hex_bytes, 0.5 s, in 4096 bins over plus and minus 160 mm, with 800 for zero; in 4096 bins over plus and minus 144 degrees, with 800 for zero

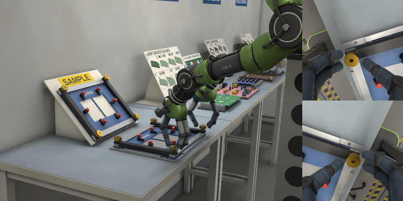R 207 420 1490, 0 100 0, 100 0 -2, 32, tips 0 -25 145, 12 24 147, -12 24 147. L 83 420 1244, 0 100 0, -64 0 77, 32, tips 0 25 146, 12 -24 146, -12 -24 147. Base. Camera 468, 1 22 98, 100 -3 0

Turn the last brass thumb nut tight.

8017FF82A800800800BF78008008008008008008008008007FD800830800800800BE3800800800800800800800800800800800800
